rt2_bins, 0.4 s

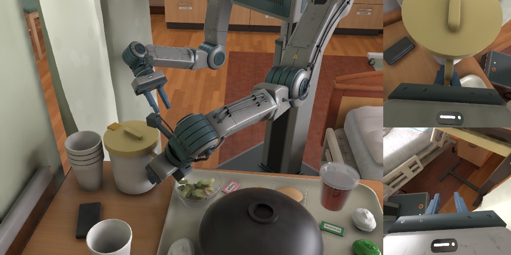R 517 -60 825, 0 73 -68, 100 0 0, 35. L 774 296 897, 12 -56 -82, -98 -21 0, 12. Camera 1139 899 1506, -51 -65 -56, -79 62 -1

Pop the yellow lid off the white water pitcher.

0 128 128 128 128 128 128 173 122 126 161 128 128 128 255
